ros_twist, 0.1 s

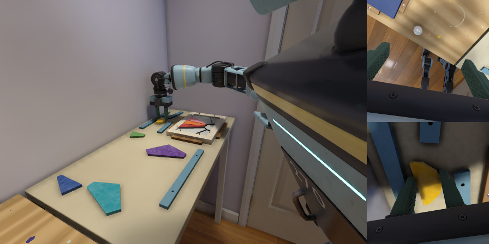R 501 -632 25, 0 0 -100, -97 24 0, 36. L 523 207 272, 0 0 -100, 0 -100 0, 110. Base. Camera 306 192 336, 9 -92 -37, -100 -9 -1

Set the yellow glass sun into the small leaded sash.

right_twist: {linear: {x: -0.003, y: 0.003, z: 0.129}, angular: {x: 0.00, y: 0.00, z: 0.09}}
right_gripper: {position: 0.030}
left_twist: {linear: {x: 0.000, y: 0.000, z: 0.000}, angular: {x: 0.00, y: 0.00, z: 0.00}}
left_gripper: {position: 0.110}
cmd_vel: {linear: {x: 0.000, y: 0.000}, angular: {z: 0.00}}
